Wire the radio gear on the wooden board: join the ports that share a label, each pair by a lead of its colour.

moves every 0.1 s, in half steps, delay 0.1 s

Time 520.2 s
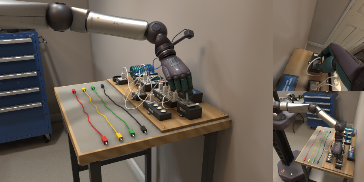C520 R542569446529596498512494401000t506537624i517554625m507545563r490543556l478542551e435510486

R500496500498542508500t507516495i502486494
Rt508518495i503484494
R498498498500512502500t508516495i502487494
Rt508510498i500494498m500500499
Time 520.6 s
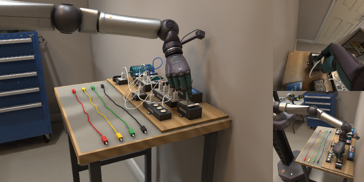C520 R542569446524597491491493401000t503540623i519551625m507545563r490543556l478542551e442510478

Rt510506499i499496498
Rm499500500
Rm500500501
Rt508508499
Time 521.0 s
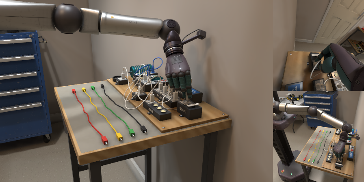C520 R542569446523597491490494401000t504538623i517553625m507545562r490543556l478542551e442510477

hold
hold
R498496496t507508498i500494498l500500501
R498494496500498500500t508507499i500495499m500499501r500500501
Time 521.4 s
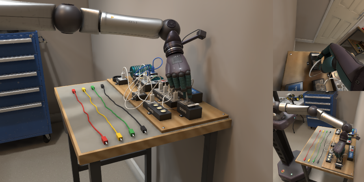C520 R542569446523597491490494401000t505538624i517553625m507545563r490543556l478542551e442510477

R498494498500488500500t508506499i500496499m500499502r500499502l501499502e491508515
R498496498500478500500t508505499m500499503r500499503l501499502
R496498496500468500500l501499502
R496498496500466500500m500500502
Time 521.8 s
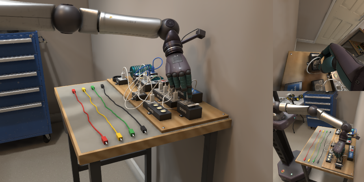C520 R542568446524597493495494400000t507536624i516555626m507544565r490542558l478541553e441510480

R498498496500474500500t505507499r500500501
hold
hold
hold
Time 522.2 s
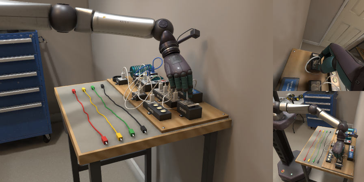C520 R542568446524597496510494401000t509535624i516555626m507544567r490542560l479540554e436510485

hold
R490482493
R479464485500500502500
R460448472505494512500
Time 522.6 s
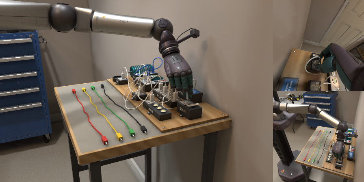C520 R542567445524597496511494401000t509536625i516555626m507544567r490542560l479540554e436510485

R443446459507490524500
R433458452510484535500
R431472452509482542500
R431484454509480544500e505452492
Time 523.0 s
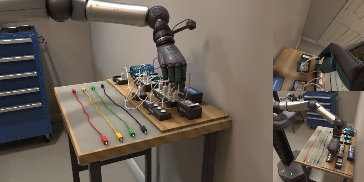C520 R533560440512599501517499401000t509536625i516555626m507544567r490542560l479540554e434500488

R435492458509478544500
R436498462507478542500l500500501
R440502468507476542500m500500501
R440508472505476542500
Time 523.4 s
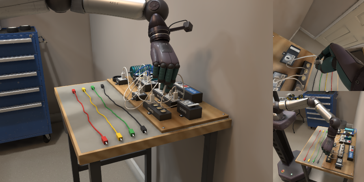C520 R521558433487599506528509404000t509536625i516555626m507544567r490542560l478540555e435493487

R440510476503474542500
R441514480501474542500
R441518484501474542500
R441522490501474542500
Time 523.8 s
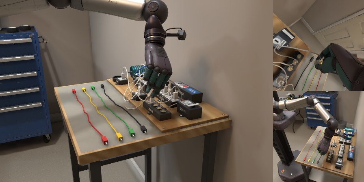C520 R511560430464593503538518409000t509535625i516555626m507544568r490542560l478540555e436489485

R441526494498472540500e502514502
R442528496496472540500e495520508
R442532500496472538500e491522513
R440538500496472538500e489526515
